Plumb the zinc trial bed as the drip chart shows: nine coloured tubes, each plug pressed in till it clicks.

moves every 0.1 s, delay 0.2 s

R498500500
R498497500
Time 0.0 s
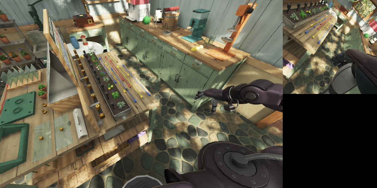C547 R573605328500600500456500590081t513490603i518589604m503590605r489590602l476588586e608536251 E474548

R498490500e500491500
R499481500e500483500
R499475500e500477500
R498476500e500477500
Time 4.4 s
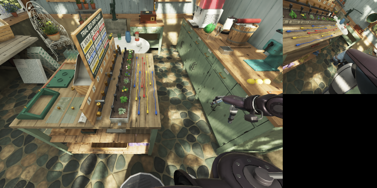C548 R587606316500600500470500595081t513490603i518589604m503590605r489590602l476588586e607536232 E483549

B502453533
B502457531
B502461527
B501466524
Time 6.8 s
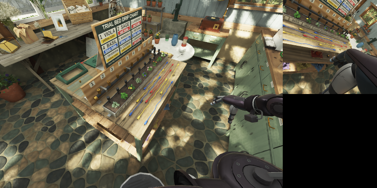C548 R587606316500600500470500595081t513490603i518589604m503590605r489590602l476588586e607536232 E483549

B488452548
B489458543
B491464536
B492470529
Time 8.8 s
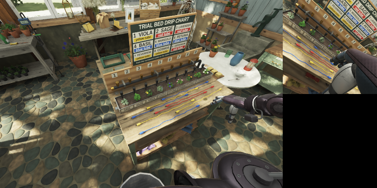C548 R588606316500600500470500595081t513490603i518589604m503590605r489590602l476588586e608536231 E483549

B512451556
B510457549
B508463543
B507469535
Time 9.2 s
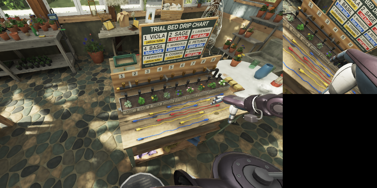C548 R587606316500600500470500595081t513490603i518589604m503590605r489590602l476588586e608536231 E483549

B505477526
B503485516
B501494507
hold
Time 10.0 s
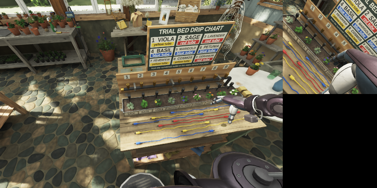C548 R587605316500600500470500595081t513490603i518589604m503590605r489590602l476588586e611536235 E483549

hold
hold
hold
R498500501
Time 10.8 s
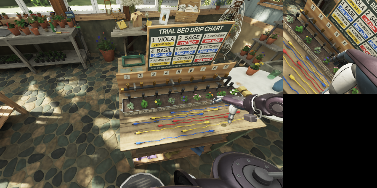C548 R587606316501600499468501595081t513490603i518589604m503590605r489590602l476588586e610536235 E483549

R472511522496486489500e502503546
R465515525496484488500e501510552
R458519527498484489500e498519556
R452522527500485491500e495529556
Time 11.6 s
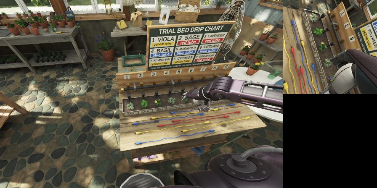C548 R561618334527596499439518577081t513490603i518589604m503590605r489590602l476588586e610547270 E483549

R458524510507509507500e481567510
R469522507507515508500e481568497
R483522503505520508500e480566485
R495521499504524508500e481559476
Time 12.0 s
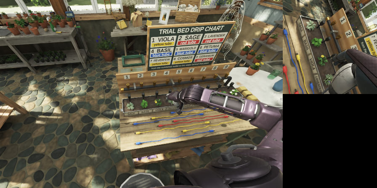C548 R543627339522597505441509580081t513490603i518589604m503590605r489590602l476588586e603572281 E483549

R507521495502526507500e482550470
R515520492501526505500e484541468
R519519490500524503500e486532469
R519516489499520501500e488524473
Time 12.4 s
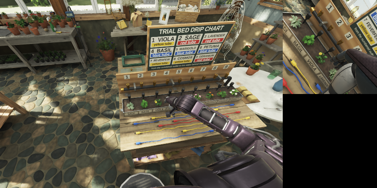C548 R540636340513599505468499595081t513490603i518589604m503590605r490590602l476588586e595596274 E483549

R515512490499515500500e491516480
R509507494499509500500e495509488
Re499503495
R500500500
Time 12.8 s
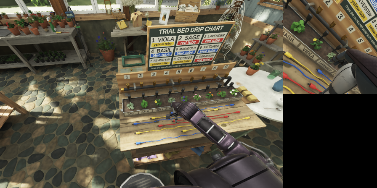C548 R548643335510599500498500600081t513490603i518589604m503590605r489590602l476588586e590607263 E483549

R499500500500500499500
hold
hold
hold
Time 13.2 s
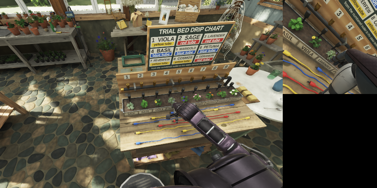C548 R549643335510599500500500600081t513490603i518589604m503590605r489590602l476588586e590608262 E483549

Ri501500500r500493501l500499501
Rm501500500r500468497l501483506
Ri502500500m502500500r501447475l505457499
Rr502456458l506448476
Rr501479463l504467460
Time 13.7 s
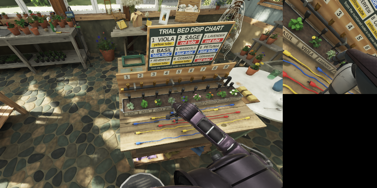C548 R549643335510599500500500600081t513490603i519589604m504590605r490566602l477576591e589608262 E483549

Rr501497481
Rr500500494l500501485
Rr500500498l500500496
Rr500500498l500500498 B500497500
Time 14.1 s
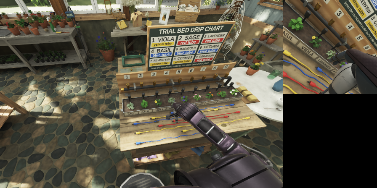C548 R549643335510599500500500600081t513489603i520589604m505590605r491534560l482533553e589608262 E483549

B502489500
Rr500500498 B504477500
B506465500
B507455500
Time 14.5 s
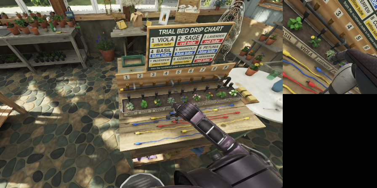C548 R550643336511599500500500600081t513489603i520589604m505590605r491533557l482533550e590608262 E483549

Rr500500499 B507450500
B508448500
B508449500
B507455500
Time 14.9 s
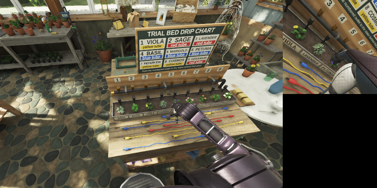C548 R549643335510599500500500600081t513489603i520589604m505590605r491533556l482533550e587608260 E483549

B505463500
B504473500
B502485500
hold
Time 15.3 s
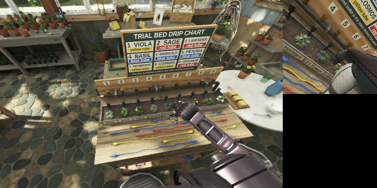C548 R548643335510599499500501600081t513489603i520589604m505590605r491533556l482533550e587608261 E483549

hold
hold
hold
hold
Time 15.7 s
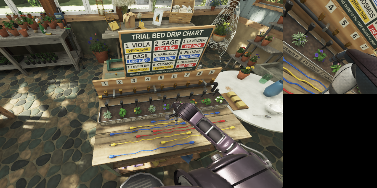C548 R548643335511599500500500600081t513489603i520589604m505590605r491533556l482533550e590608262 E483549

hold
hold
hold
R500500500500497500500t500506501i500492501m500493500e506494501
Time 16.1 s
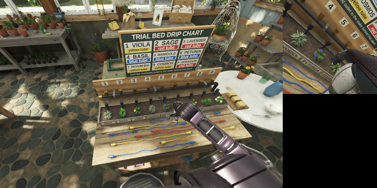C548 R549643335510599500500500600081t513489603i520589604m505590605r491533556l482533550e589608262 E483549

R503500501500494500500t500512501i500485501m500488500e512487501
R507501501500489500500t500514501i500487500m500488500
R509502501500485500500t500512500i500489500m500488500
R512503502500482500500t500512500i500488500m500488500
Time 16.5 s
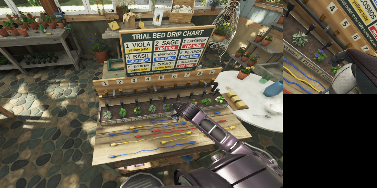C548 R550643336510599500496500600073t513496604i520580606m505583605r491533556l482533550e592605262 E483549

R516505503500481500500t500513500i500488500m500488500
R524510505500481500500t500512500i500488500m500488500
R532515507500484500500t500510500i500495500
R535523508501496500500t500503500i500496500m500495500
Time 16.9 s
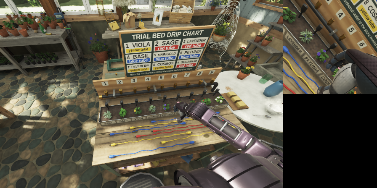C548 R556645337510599503470501595038t513514605i520563605m505566605r491533556l482533550e599596261 E483549

R533529508501509500500t500503500m500496500
R525533506500516500500t500506498i500495499m500496499r500500499
R516532504500515500500t500501500i500499500m500499500
R508528502500511500500t500500501i500501500
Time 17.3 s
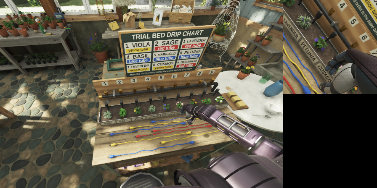C548 R569655340510599503469500595024t513520605i520557605m505558605r491533556l482533550e603590260 E483549

R503523500500506499500t500498500
R500513500500503499500
hold
hold
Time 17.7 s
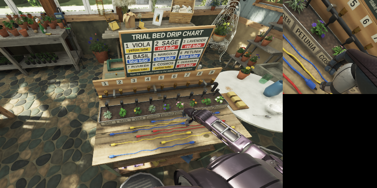C548 R573665340510599501481501598023t513522604i520557605m505557605r491533555l482533550e597600258 E483549

Rt500500501
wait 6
R498500500
hold
hold
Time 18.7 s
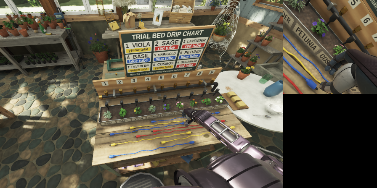C548 R573666341511599502482500598023t513521605i520557605m505557605r491533555l482533550e596601258 E483549

R499499499
hold
R498506497t500504499i500499500m500498500
R496517494501501499500t501509498i500496500m500496499r500501499l500500499
R496525492501502499500t500504499i500499500m500499499r500501500l501500500
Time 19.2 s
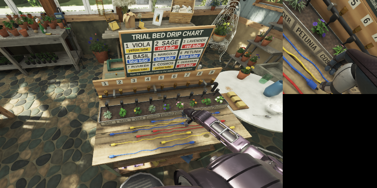C548 R573666340511599502482500598023t513521605i520557605m505557605r491533555l482533550e596601258 E483549

R497526494t500508498i499496499m500496499r500500499l501500499
R499522497t499497501i500499500m500500501r500500501l500500501
R501517500m500500501
R501510500
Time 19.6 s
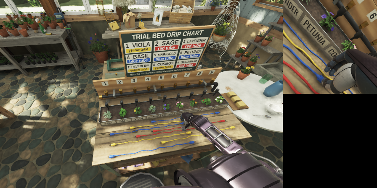C548 R572674338511599502484500599013t513528603i520554605m505554604r491534555l482533549e592606256 E483549

R500504499i500501500
R499501498
R499501498
R499502498
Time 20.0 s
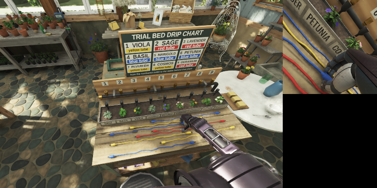C548 R572679338511599502484500599017t512525604i520554605m505554605r491534556l482533550e590608256 E483549

R499504499
R499504499
Ri500499500
R500501500
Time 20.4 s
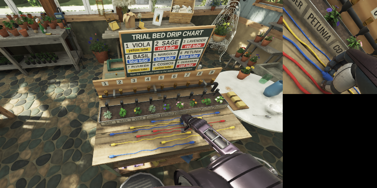C548 R572680338511599503484499599017t512525604i520555605m505555605r491534556l482533550e590608256 E483549

Rt500505500i500496500m500495500
Ri500496500
Rt500505500i500495500m500495500
Rt501500500i500495500m500499500
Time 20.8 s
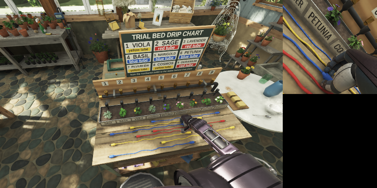C548 R572680337511599503484499599013t512527605i520553605m505552606r491534556l482533550e590609256 E483549

Ri500494500
Rt501506498i499498499m500496498
R499501499t501514496i499496498m500494497r500500498l501500498
Rt501519494i498494497m499492497
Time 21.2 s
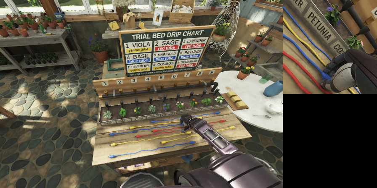C548 R572680338511599503484499599011t513526605i520550606m505551606r491534556l482533550e590609256 E483549

Rt501518494i499492497m499492497r500500497l501500498
Rm499491496l501500498
Rr500500498
Rr500500498l500500498
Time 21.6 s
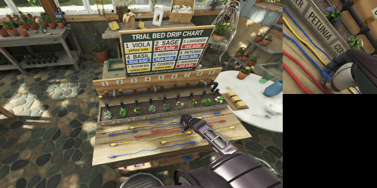C548 R572680337511599502484499599008t513530604i520550605m505550606r492534553l483533548e590609256 E483549

Rr500500498l500500498
hold
R499495500501501500500t500516494r500500498l500500498
R499487500502501502500
R499477500505501505500
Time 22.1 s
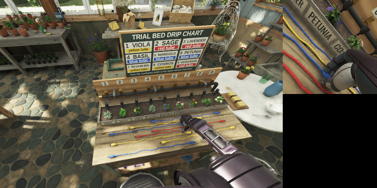C548 R572680337511599502484500599008t513529605i520550605m504550605r492534551l482533546e590609256 E483549

R498469499508502508500r500501498l500501499
R497466498511503511500
R497467498513504513500
R497470499514504515500
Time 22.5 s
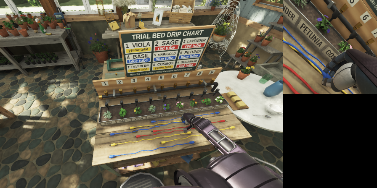C548 R572671337504599510487491599008t512529604i520549605m504550605r492534548l482534544e593606252 E483549

R496474499514504516500
R495477500514504516500
R495480500514503516500
R495482500513503516500
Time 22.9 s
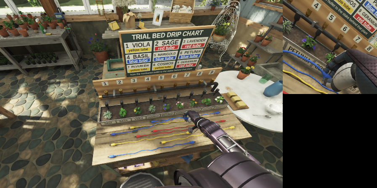C548 R570659337485595528496471596008t512529604i520549605m504550605r492534548l482534543e595604243 E483549

R495483501512502517500
R494484502512502518500t502517493r500501499l500501499
R493486503511502518500
R493487503510502518500
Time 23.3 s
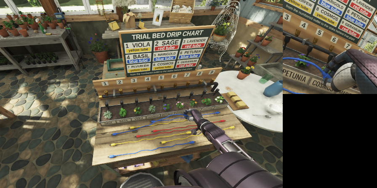C548 R568651338466583545508455589008t512529604i520549605m504550605r492535548l482534543e594603237 E483549

R493488504510502519500
R493488506509502519500
R492489508507502519500
R491490510506501520500
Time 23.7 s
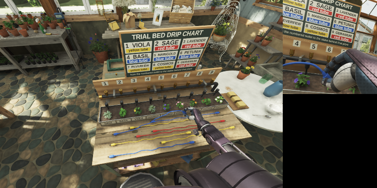C548 R565646340449564557523447581008t513530604i520549605m504550605r492535547l482535542e595603237 E483549

R491491512505502520500
R492492514504502520500
R491492518502503521500
R490493522501503521500
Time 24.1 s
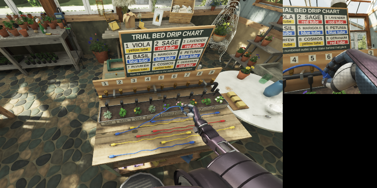C548 R562641344436544563540449576008t513530604i520549605m504550605r492535547l482535542e594605242 E483549

R490494525499504520500
R488496530497504520500
R485498534495505519500
R479500538495506517500
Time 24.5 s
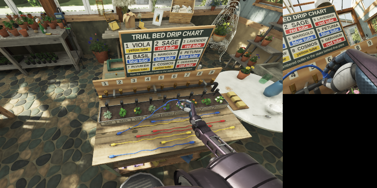C548 R558638353429524566556462574008t513530604i520549605m504550605r492535547l482535542e590609248 E483549

R474503540495506514500
R470507539496504510500
R472510534497502505500
R479512525498501501500
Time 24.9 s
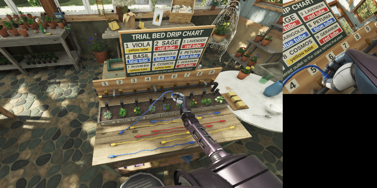C548 R550638369430511570568481571008t513530604i520549605m504550605r492535547l482535542e578617258 E483549

R487512515499501500500
R494510506
hold
R499501500
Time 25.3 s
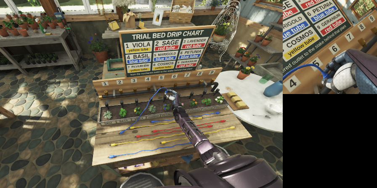C548 R543643378430510571569485571008t513530604i520549605m504550605r492535547l482535542e569620269 E483549

hold
hold
R500501498497500500500
R500503496495501500500
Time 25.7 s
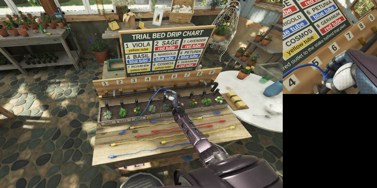C548 R543644378430511571569484570007t513530604i520549605m504550605r492535547l482535542e568620271 E483549

R500505496496501500500
R500505498
R500505500499500500500
R499505500
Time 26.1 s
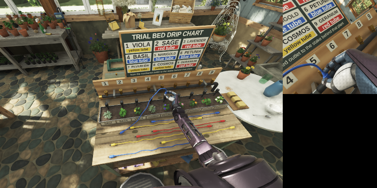C548 R543645377431514571570488571007t513530604i520549605m504550605r492535547l482535542e567621269 E483549

R499504499
R499504499
R499504499
hold
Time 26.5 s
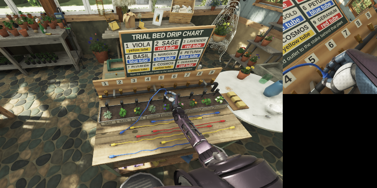C548 R543647377431514571570488571007t513530604i521550605m504550606r492535547l482535542e567621269 E483549

hold
hold
R498505499t502523490i497488495m500487494r499501500
R497507498t502525489i497487495m500486493
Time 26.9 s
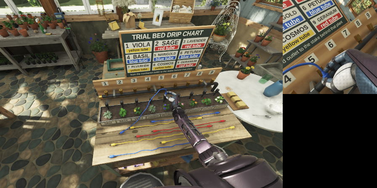C548 R543647378431514571570488570007t513530604i521550605m504550606r492535547l482535542e567621270 E483549

R497508498
R497509498
R497510498499500500500m499485493
R497511498
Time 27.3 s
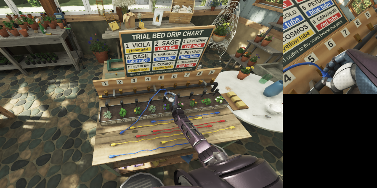C548 R543648378431514571570488570007t514531604i521550605m506551606r491536547l482535542e567621271 E483549

R497512499
R497513499i496485494m496483492
R497512499
R497513499t501524488i496486494m499484492
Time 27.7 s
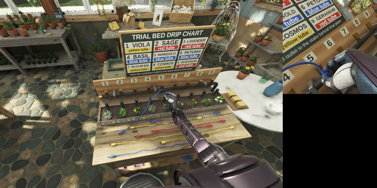C548 R543650377431513571570488570007t514532604i522551606m508552606r491536547l482535542e567621272 E483549

R497513499
hold
hold
hold
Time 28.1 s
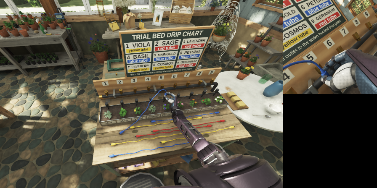C548 R543650378431512572570487570007t517533604i524553606m507552606r491536547l482535542e567620273 E483549

R498505499
R499500499t499517492i495488496m498488494
R499500500t499506498i498496499m499496498
Rt500499500i500502500m500501500
Rt501497500i501504500m501503500
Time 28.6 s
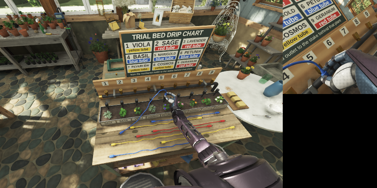C548 R543650377431514571570488570007t517532604i524553606m507552606r491536547l482535542e567620271 E483549

Rt500496500i501505500m501505500
Rt500497500
Rt499497500i499501500m500502500r500500501l500500501
Rt498497500i497499499m499499499r500499504l500499503
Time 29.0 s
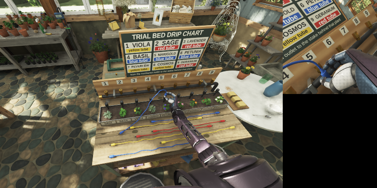C548 R543650377431514571570489570014t518529604i525557606m508556606r491536547l482535542e567621271 E483549

R500498498t497495500i496500499m498500499r500499503l501497503
R505496492t497495501i497500500r500499505l500499503
R511493484t497497501r500500503l500500502
R515489474500499499500m499500500r500501503l500500501
